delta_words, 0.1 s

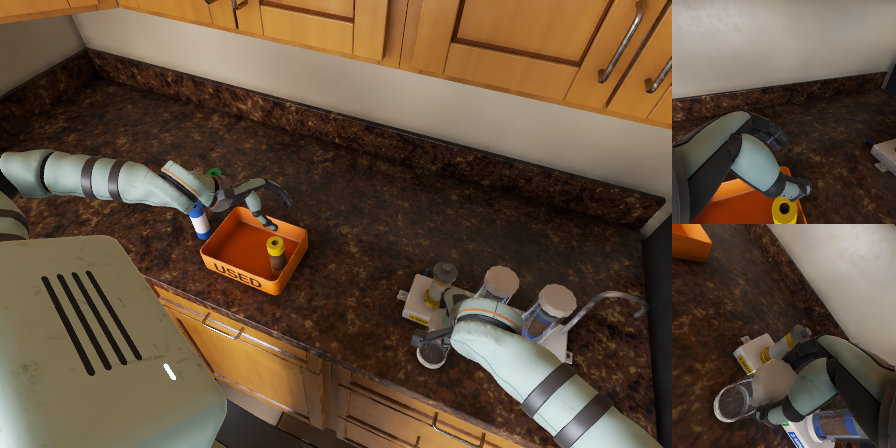R 197 641 310, 0 100 0, 18 0 98, 54, tips 13 4 104, 18 70 105, 4 70 105. L -107 586 516, 64 74 -22, -32 0 -95, 52, tips 12 -7 104, 18 -72 105, 3 -71 105. Base. Camera 777, 1 77 64, 100 -1 0

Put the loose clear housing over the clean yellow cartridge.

R right 0 close 16t500516499i500492499m500497500 L open 1t500501500i500499500m500499500 B500500500
